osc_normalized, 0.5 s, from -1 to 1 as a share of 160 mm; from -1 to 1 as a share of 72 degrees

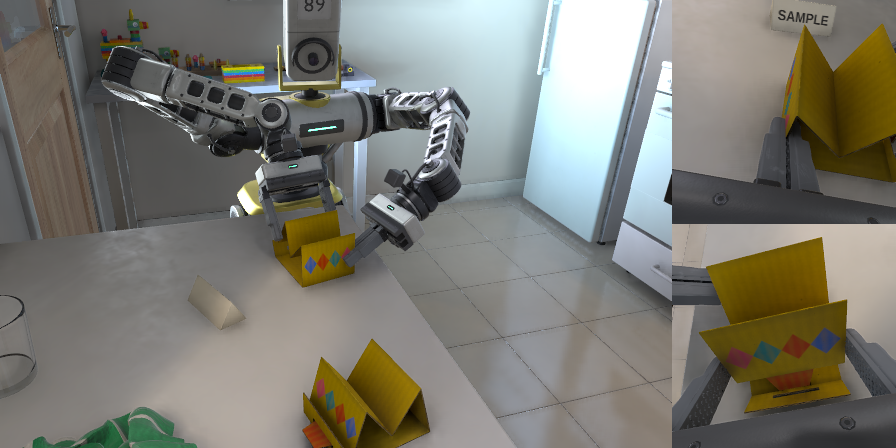R 487 -203 61, 61 3 -79, 5 -100 0, 98. L 574 -159 34, 5 -86 -51, -100 -4 -2, 1. Base. Camera 1303 -542 507, -80 39 -45, 44 90 1

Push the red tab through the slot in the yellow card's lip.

[-0.042, 0.004, -0.029, 0.000, 0.000, 0.000, -0.60, -0.001, -0.005, 0.000, 0.005, -0.019, 0.002, 1.00, 0.000, 0.000, 0.000]
